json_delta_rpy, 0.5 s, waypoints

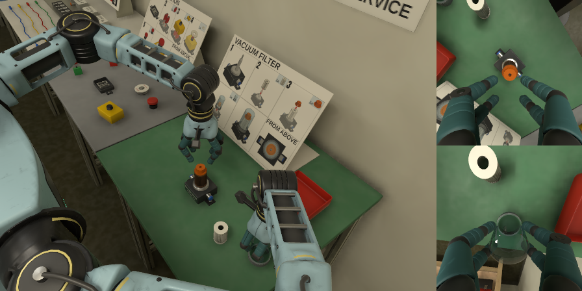R 443 -266 62, 0 0 -100, 100 8 0, 41, tips 19 -29 131, 19 28 131, -19 28 131, -19 -29 131. L 474 -4 143, 0 0 -100, -67 74 0, 35, tips 19 26 131, 19 -26 131, -19 -26 131, -19 26 131. Base. Camera 105 -465 762, 48 52 -71, 75 -66 2

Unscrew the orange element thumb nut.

{"right": {"position": {"x": 0.2, "y": 1.2, "z": -0.3}, "rotation": {"roll": 0.0, "pitch": -0.1, "yaw": 0.0}, "grip": 0.52, "thumb": {"thumb_x": -0.1, "thumb_y": -8.9, "thumb_z": 0.0}, "index": {"index_x": 0.0, "index_y": 8.7, "index_z": 0.1}, "middle": {"middle_x": 0.0, "middle_y": 9.3, "middle_z": 0.0}, "ring": {"ring_x": 0.0, "ring_y": -8.8, "ring_z": 0.1}}, "left": {"rotation": {"roll": 0.1, "pitch": 0.0, "yaw": 0.5}, "grip": 0.32, "index": {"index_x": 0.0, "index_y": -0.3, "index_z": 0.1}, "middle": {"middle_x": 0.0, "middle_y": -0.3, "middle_z": 0.1}, "ring": {"ring_x": 0.0, "ring_y": 0.3, "ring_z": 0.1}}, "base": {"forward": 0.0, "left": -0.1, "turn_left": 0.0}}
